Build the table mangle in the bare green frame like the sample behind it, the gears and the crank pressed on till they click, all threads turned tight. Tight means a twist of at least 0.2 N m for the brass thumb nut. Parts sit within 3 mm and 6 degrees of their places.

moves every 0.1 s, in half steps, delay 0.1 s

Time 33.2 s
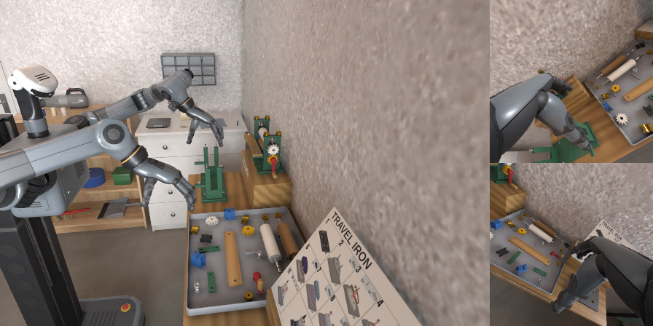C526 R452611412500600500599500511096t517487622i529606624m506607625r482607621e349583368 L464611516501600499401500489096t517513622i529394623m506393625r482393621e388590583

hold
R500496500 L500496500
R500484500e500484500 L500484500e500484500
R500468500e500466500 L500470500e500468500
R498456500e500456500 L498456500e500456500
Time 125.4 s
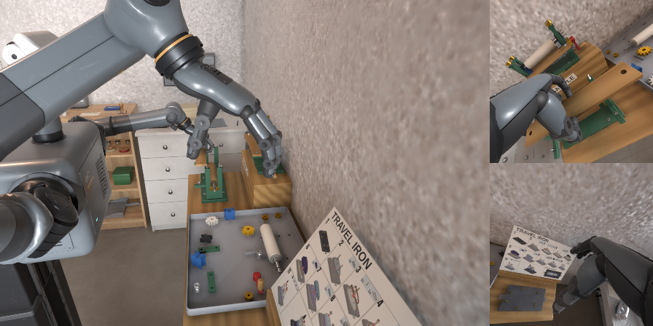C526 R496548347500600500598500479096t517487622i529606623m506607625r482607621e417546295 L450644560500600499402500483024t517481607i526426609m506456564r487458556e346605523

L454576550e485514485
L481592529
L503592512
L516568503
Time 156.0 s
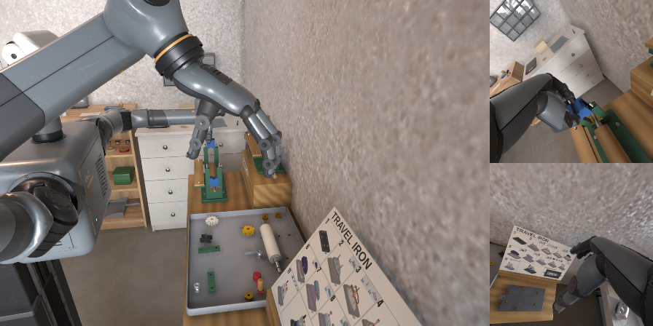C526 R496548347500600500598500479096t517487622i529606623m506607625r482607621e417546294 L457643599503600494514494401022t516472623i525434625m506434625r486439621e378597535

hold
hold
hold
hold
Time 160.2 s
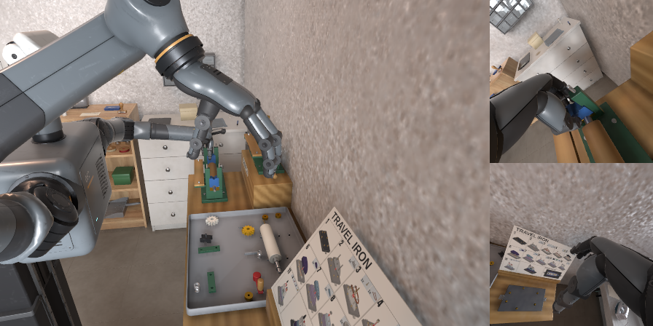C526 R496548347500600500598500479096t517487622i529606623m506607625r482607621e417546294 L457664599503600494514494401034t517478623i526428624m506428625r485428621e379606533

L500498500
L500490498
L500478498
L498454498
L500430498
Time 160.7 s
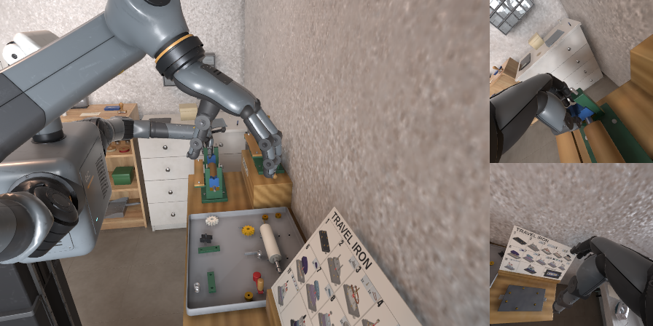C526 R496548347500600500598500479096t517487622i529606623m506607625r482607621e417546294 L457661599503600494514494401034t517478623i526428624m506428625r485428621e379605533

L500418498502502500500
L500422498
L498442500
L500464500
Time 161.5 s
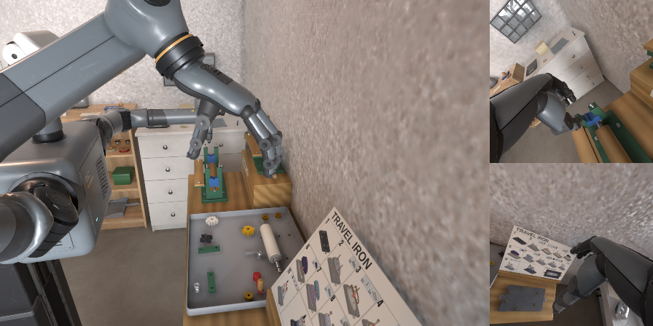C526 R496548347500600500598500479096t517487622i529606623m506607625r482607621e417546294 L457642599503600495513495401034t517478623i526428624m506428625r485428621e377597535

hold
hold
hold
L500512500498500500500
L500530502494498500500
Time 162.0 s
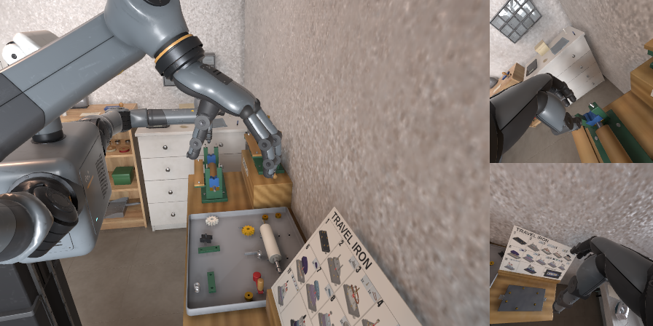C526 R496548347500600500598500479096t517487622i529606623m506607625r482607621e417546294 L457642599503600495513495401034t517478623i526428624m506428625r485428621e377597535

L500556504490498500500e508518496
L500576504488498497500
L500576504490498498500
L500566502492498498500
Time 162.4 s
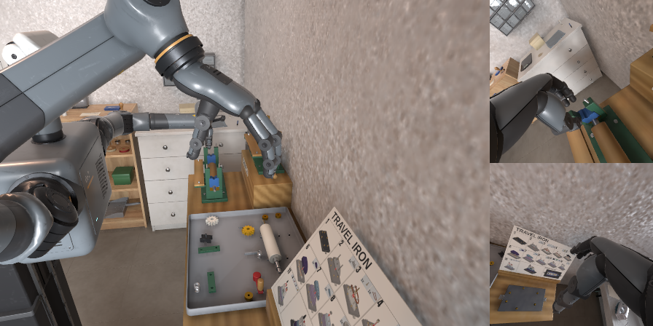C526 R496548347500600500598500479096t517487622i529606623m506607625r482607621e417546294 L457652599504599489515488402034t517478623i526428624m506428625r485428621e379601534

L498548500
L498530500
L498514500500500500500
L500504500
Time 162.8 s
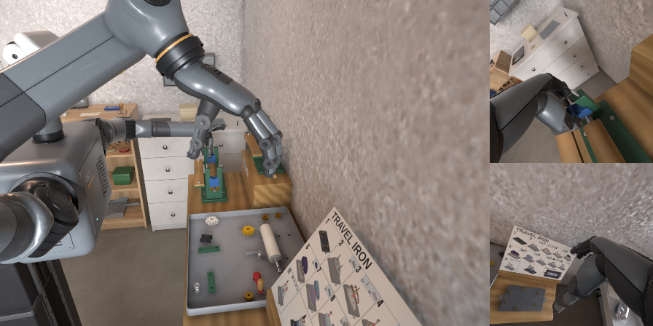C526 R496548347500600500598500479096t517487622i529606623m506607625r482607621e417546295 L457664600505599485515484402034t517478623i526428624m506428625r485428621e381606533

hold
Lt500498500i500502500m500503500r500502500
Lt500496500i500504500m500505500r500504500
Lm500505500
Lt500496500i500504500m500505500r500504500
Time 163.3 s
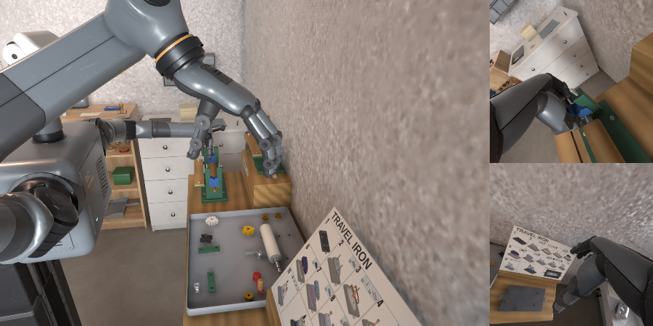C526 R496548347500600500598500479096t517487622i529606623m506607625r482607621e417546295 L457664600505599485515484402030t517477623i526430624m506430625r485429621e381606533

Lt500497500i500503500m500503500r500504500
Lt500501500i500499500m500501500r500504500
Lt500497499i500501499m500501499r500505500
Lt501492498i500504499m500502499
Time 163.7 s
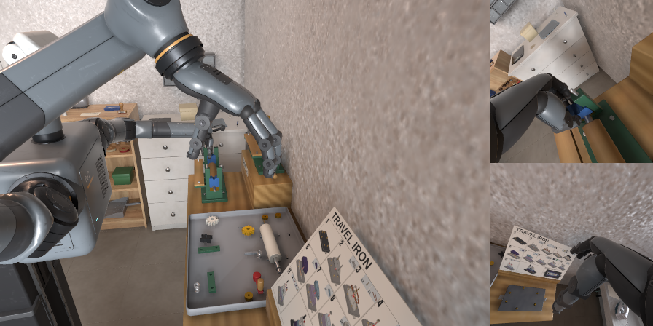C526 R496548347500600500598500479096t517487622i529606623m506607625r482607621e417546295 L457664600505599485515484402025t517474623i525433625m506434625r486434621e381606533

Lt501489498i500505499m500503499
hold
Li500505499m500505499r500501500
L500500500t501490498i500506499r500502500
hold
Lm500505498
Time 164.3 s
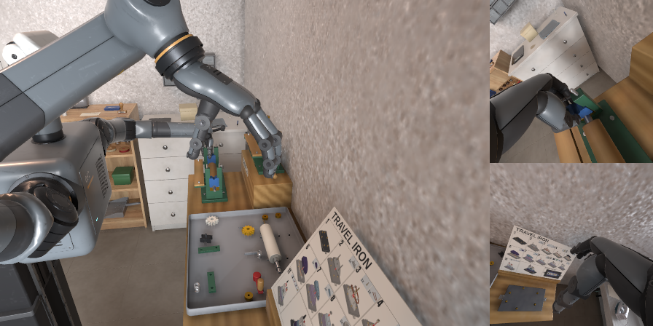C526 R496548347500600500598500479096t517487622i529606623m506607625r482607621e417546295 L457664600505599485515484402022t517472623i525434624m506434625r486439621e381606533

L500500500504500502500
L500498500506500504500
L500496500508500504500
L502498500508500502500
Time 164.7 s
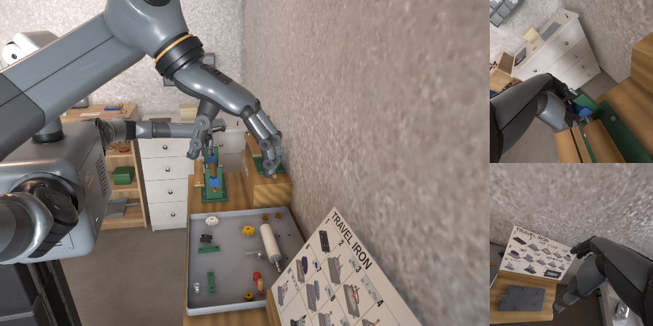C526 R496548347500600500598500479096t517487622i529606623m506607625r482607621e417546295 L457664600503599488515487402022t517473623i525435624m506434625r486439621e381606533

L500500500
L500502502
L500502502
L500504502
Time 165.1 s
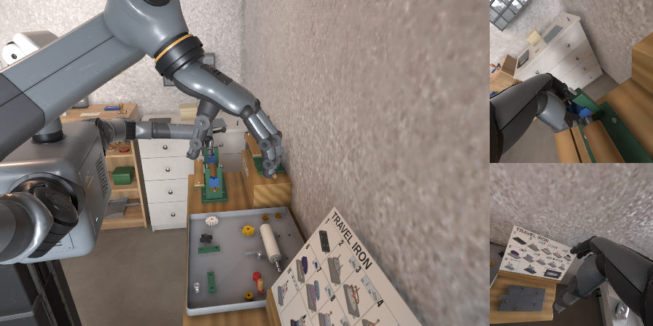C526 R496548347500600500598500479096t517487622i529606623m506607625r482607621e417546295 L457664600502600490516490402022t517473623i525435624m506435625r486440621e381607533

hold
L500504502
L500504502
L500506502
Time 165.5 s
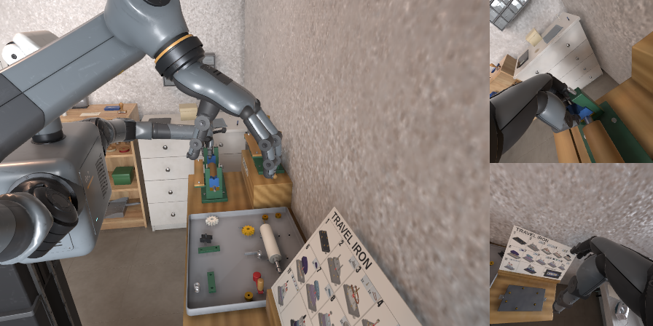C526 R496548347500600500598500479096t517487622i529606623m506607625r482607621e417546295 L457664600502600490516490402022t517473623i525435624m506435625r486440621e381607533

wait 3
Lt500494499i500503500m500502500
Lt500499500i500499500m500501500
Lt500501500m500499500r500499500
Lt500501500i500498500m500498500r500498500
L498500500t500502500i500498500m500497500r500497500
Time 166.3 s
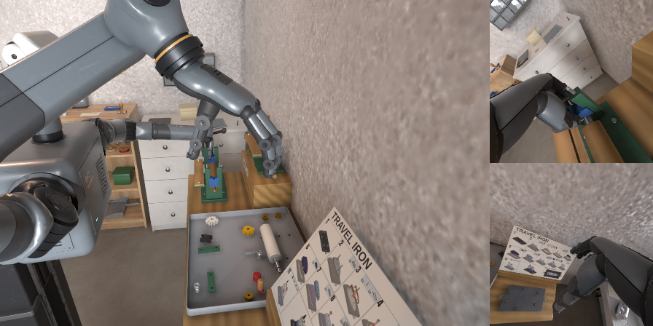C526 R496548347500600500598500479096t517487622i529606623m506607625r482607621e417546295 L457665600502600491516490402024t517475624i525434625m506434625r486440621e381607533

Lt500502500i500497500m500497500r500496500
L500500500498500500500t500504500i500496500m500496500r500496500
hold
Lt500501500m500497500r499493500
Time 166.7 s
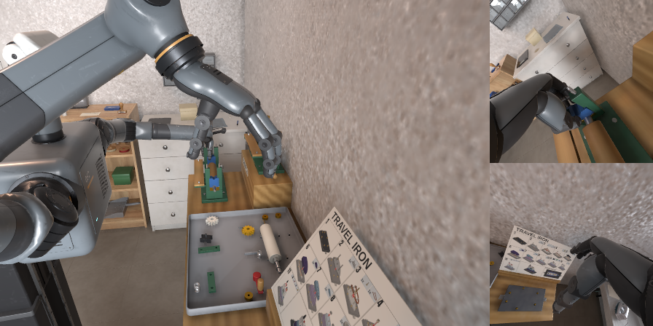C526 R496548347500600500598500479096t517487622i529606623m506607625r482607621e417546295 L457665600502599490516490402030t517477624i526431625m506431625r486435621e381607533

Li500499500
Li500499500
Li500499500r500498500
hold
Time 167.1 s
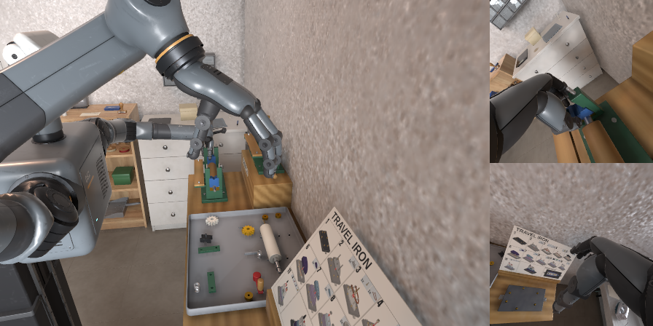C526 R496548347500600500598500479096t517487622i529606623m506607625r482607621e417546295 L457665600502599490516489402034t517478624i526429625m506428625r485429621e381607533

hold
L500484498
L500466498
L500436498502502498500
L498414498e486458509
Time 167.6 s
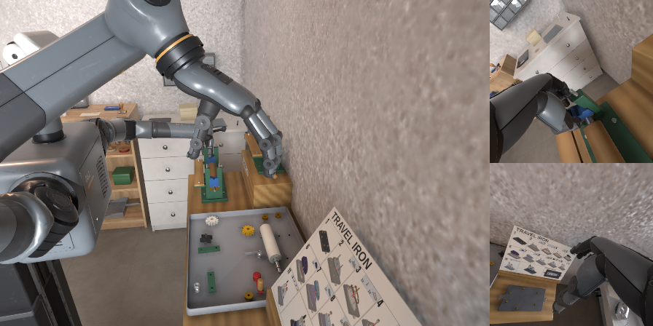C526 R496548347500600500598500479096t517487622i529606623m506607625r482607621e417546295 L457662600502599490515490402034t517478624i526428625m506428625r485428621e381606533

L500408496500502498500e490452510
L502416490500504498500e492460508
L513440471500510500500
L526466447500518500500t500502500i500498500m500498500r500497500
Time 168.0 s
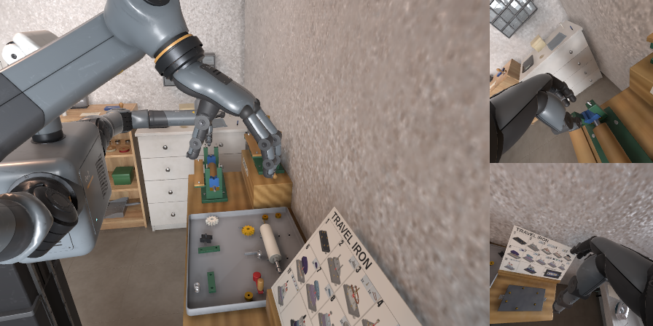C526 R496548347500600500598500479096t517487622i529606623m506607625r482607621e417546295 L457644599504600491513490401034t517478624i526428625m506428625r485428621e378597535

L537486424502524500500t500508500i501492500m500492500r499492500
L546498408502528500500t500508500i501492500r499492500
L548504402502532500500
L551506400500532500500t500503500
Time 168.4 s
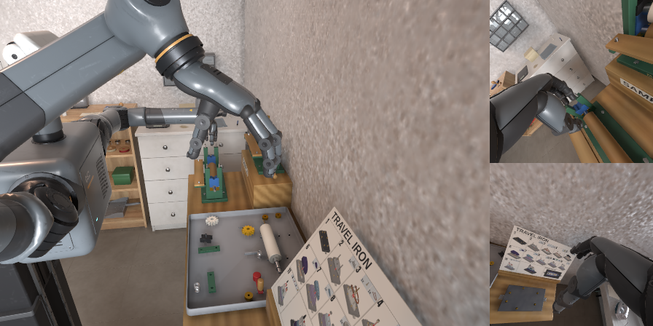C526 R496548347500600500598500479096t517487622i529606623m506607625r482607621e417546295 L465639584502600492497492400046t517484624i526422625m506422625r485422621e375596535

L551506400500532500500i500499500e510504500
L550506402500532500500
L548508402500532500500
L548512402500532500500
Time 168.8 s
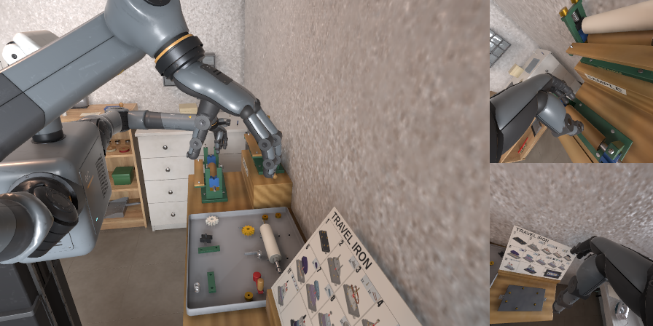C526 R496548347500600500598500479096t517487622i529606623m506607625r482607621e417546294 L475640563500600493473493404051t516487624i527420625m506420625r484420621e377597535

L548518402500530500500
L546526404502530498500
L546532406500530498500
L546532406500530498500e536530492
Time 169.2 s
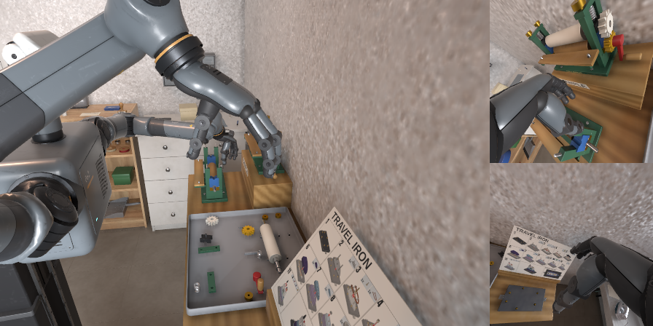C526 R496548347500600500598500479096t517487622i529606623m506607625r482607621e417546294 L486644542498600495452495413051t516487624i527420625m506420625r484420621e383603534

L546532406500532498500e540528490
L546532404500532498500
L546532404500530498500
L546532406500530498500
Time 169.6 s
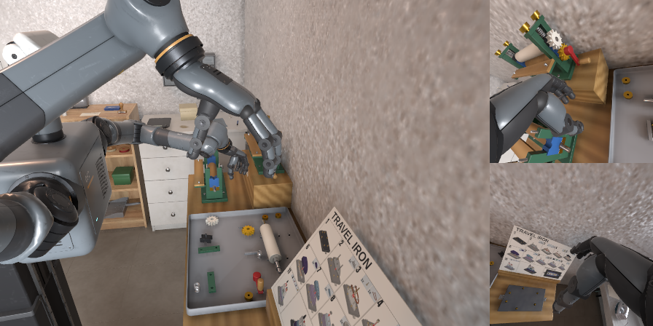C526 R496548347500600500598500479096t517487622i529606623m506607625r482607621e417546295 L496651521498600496433496426051t516487624i527420625m506420625r484420621e392610531

L546532406500530498500
L546530406500530498500
L546532406502530498500e551524472
L546532406502530498500
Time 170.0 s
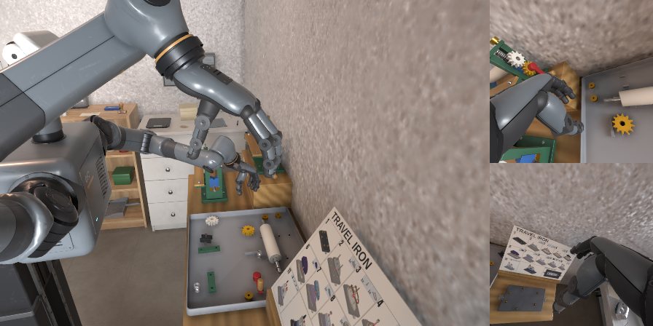C526 R496548347500600500598500479096t517487622i529606623m506607625r482607621e417546295 L506658501498600497418497443051t516487624i527420625m506420625r484420621e403618526

L546532406500530498500
L546530406500530498500
L546530406500530498500
L544532408500530498500
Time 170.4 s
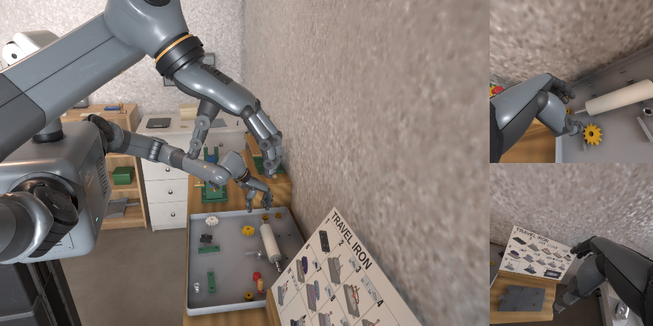C526 R496548347500600500598500479096t517487622i529606623m506607625r482607621e417546294 L516665480498600499407498463051t516487624i527420625m506420625r484420621e415623518

L540536416500526498500e544512460
L533540431500522498500e536508466
L520538459500514498500
L507532484
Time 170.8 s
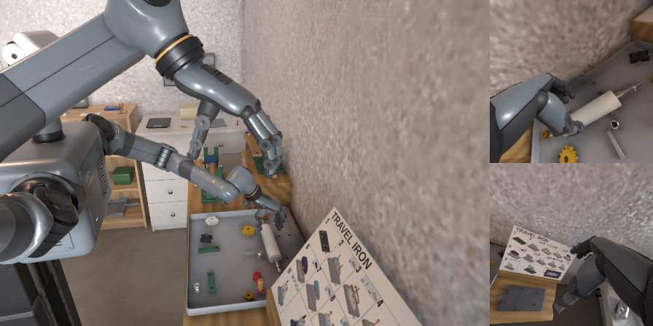C526 R496548347500600500598500479096t517487622i529606623m506607625r482607621e417546294 L525673462499600500402499482051t516487624i527420625m506420625r484420621e425626509

L500520498
hold
hold
hold
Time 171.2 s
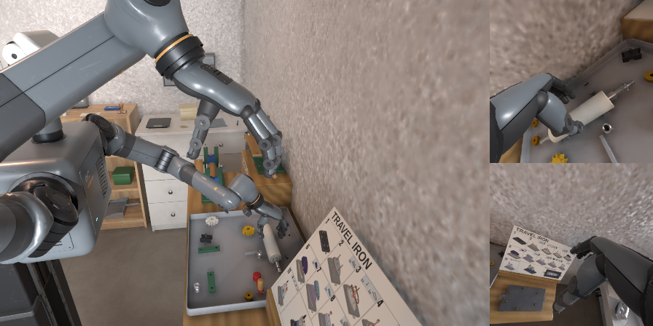C526 R496548347500600500598500479096t517487622i529606623m506607625r482607621e417546294 L526677460499600500401499484051t517487624i527420625m506420625r484420621e426627507

hold
L498512502
L498526502
L498538500
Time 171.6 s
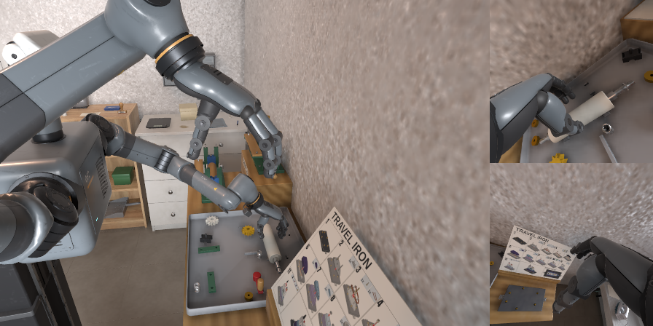C526 R496548347500600500598500479096t517487622i529606623m506607625r482607621e417546294 L526678460500600500401499484051t517487624i527420625m506420625r484420621e426627507

L500544500
L500542500
L500530500500502498500
L500514500
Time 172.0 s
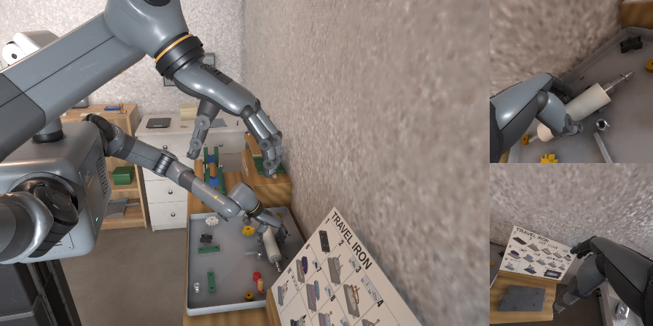C526 R496548347500600500598500479096t517487622i529606623m506607625r482607621e417546294 L526687460499600500401499484051t517487624i527420625m506420625r484420621e425630505

hold
hold
Lt500497500i500503500m500503500r500503500
Lt500495500i500505500m500506500r500505500
Lt500495500
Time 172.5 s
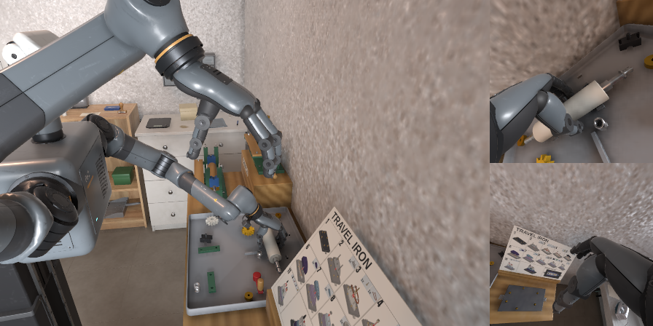C526 R496548347500600500598500479096t517487622i529606623m506607625r482607621e417546294 L526688460500600500401500485050t517487624i527420625m506420625r484420621e424631504

Lt500495500i500505500m500506500r500505500
Lt500496500i500505500m500502500r500504500
Lt500500499i500502500r500505500
Lt501488498i500505499m500504499r500501500
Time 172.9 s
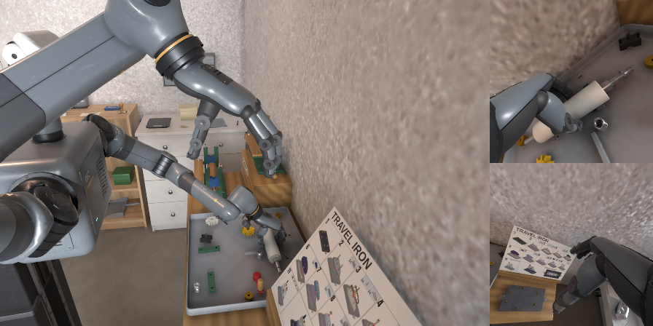C526 R496548347500600500598500479096t517487622i529606623m506607625r482607621e417546294 L526688460500600500401500485041t517483624i526426625m506426625r485426621e424631504

Lt502475494i499511497m500507497r500502500
Lt503466490i499516496m500510497r500504499
hold
Lt503467490i499517496m500511497
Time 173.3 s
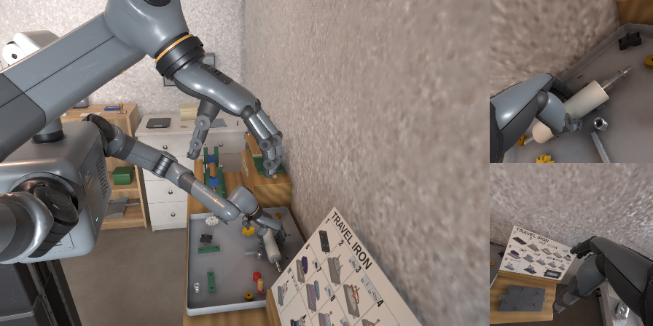C526 R496548347500600500598500479096t517487622i529606623m506607625r482607621e417546294 L526689460500600500401500485037t517480623i526427624m506427625r485426621e424631504

hold
Lt503468490
L500496500t503470491i499516496m500510497
L500484500t503472492i499515496
L498466504t502473493i499514497m500509498
L489442518t502474493
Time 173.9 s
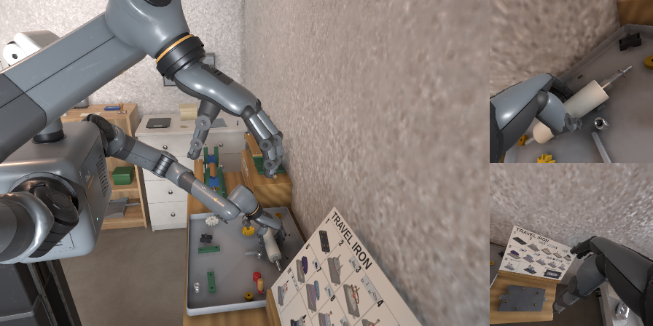C526 R496548347500600500598500479096t517487622i529606623m506607625r482607621e417546294 L526687460500600500401500485037t517481623i526427624m506427625r485426621e424631505

L478424535i499513497r500503499e484468543
L465420557t502475494m500508498e469460559
L457424572t502476494e455458562
L454430580t502477495i499512498e447458560
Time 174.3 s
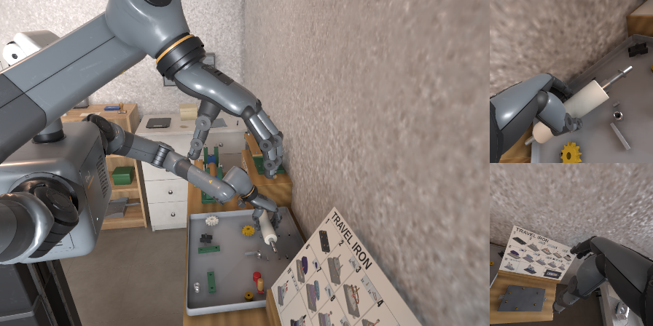C526 R496549347500600500598500479096t517487622i529606623m506607625r482607621e417546294 L521672469501600500401501485038t517481623i526427624m506427625r485426621e420625513

L454430580r500503500e443452558
L452436582e440448553
L450440584e434442549
L448448588t502478495e430440543
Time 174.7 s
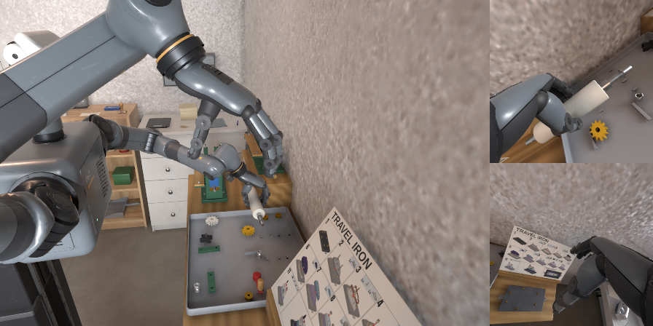C526 R496548347500600500598500479096t517487622i529606623m506607625r482607621e417546294 L511659487501600499401501485038t517481624i526427625m506427625r485426621e407616526

L448454590i499511498e426430539
L448456592m500507498
L448458594t501479495
L446460592r500504499
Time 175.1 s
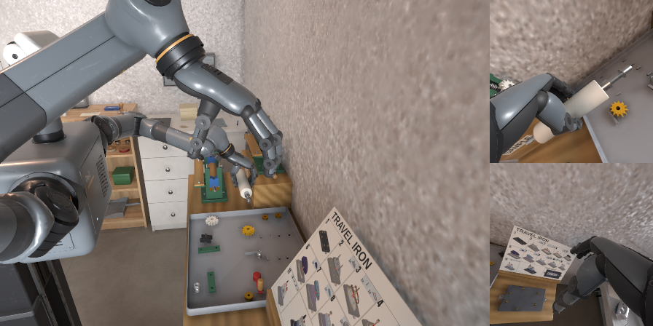C526 R496548347500600500598500479096t517487622i529606623m506607625r482607621e417546294 L500650506501600499401501485038t517481624i526427625m506427625r485426621e391601534

L446458592
L446458590t502477494i499512497m500508497
L446460590
L446462592t502476494
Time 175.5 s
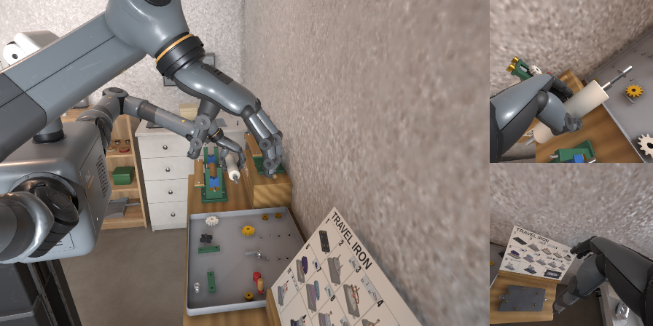C526 R496548347500600500598500479096t517487622i529606623m506607625r482607621e417546294 L488642526501600499401501485038t517481624i526427625m506427625r485426621e377579535

L448464592t502474493i499513497e494364450
L448470596t502472493i499514497m500509498e494414460
L446480598t502472492r500504499e489458475
L444496598m500509497
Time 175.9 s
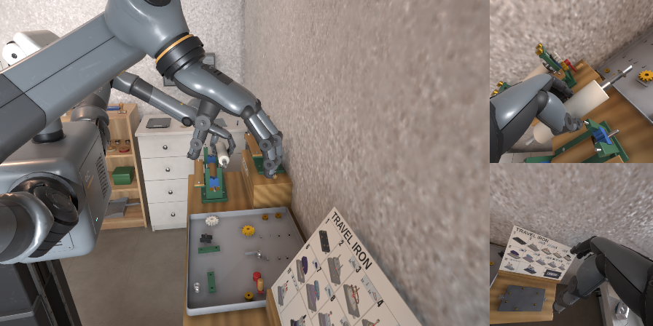C526 R496548347500600500598500479096t517487622i529606623m506607625r482607621e417546294 L477636546501600499401501486038t517481624i526427624m506427625r485426621e374551526

L444506594m500509497
L450514582t502474493
L461522564
L478536537t502475493i499513497m500508497
